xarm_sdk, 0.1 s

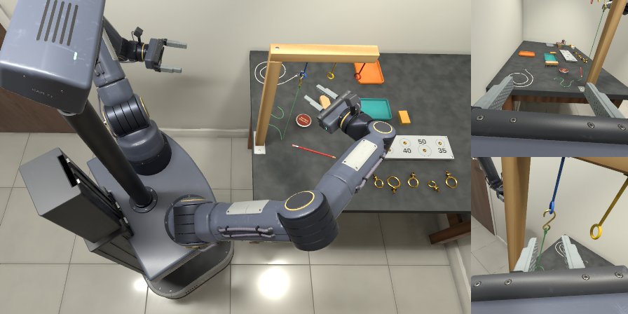R 527 -103 367, 1 96 -28, 95 8 29, 36. L 341 374 197, 77 -64 -7, -63 -77 3, 110. Base. Camera 13 -424 1103, 26 35 -90, 82 -56 2
right.set_servo_cartesian([527.0, -102.6, 367.3, 133.5, -66.4, 138.6])
right.set_gripper_position(278)
left.set_servo_cartesian([341.1, 374.2, 196.5, 156.6, -85.6, -16.1])
left.set_gripper_position(850)
base.move(0.0, 0.0, 0.0)

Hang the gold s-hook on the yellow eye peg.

right.set_servo_cartesian([525.8, -98.4, 366.7, 133.0, -65.0, 139.0])
left.set_servo_cartesian([341.1, 374.3, 196.5, 157.3, -85.6, -16.8])
base.move(-0.1, -0.1, 0.0)
